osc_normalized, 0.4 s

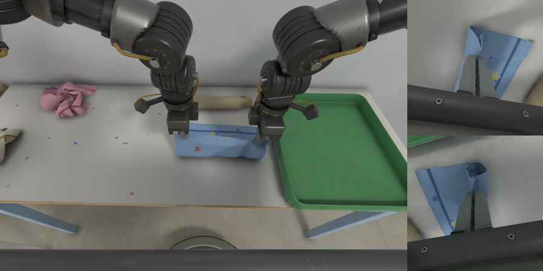R 433 -156 109, 0 0 -100, -100 2 0, 2. L 447 58 112, 0 0 -100, 100 -2 0, 2. Base. Head 0 55. Camera 122 0 566, 57 0 -82, 0 -100 0

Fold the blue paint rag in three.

[0.123, 0.000, -0.048, 0.006, 0.052, 0.000, 0.94, 0.131, -0.006, -0.051, -0.001, 0.061, -0.002, 0.94, 0.000, 0.000, 0.000, 0.000, 0.000]
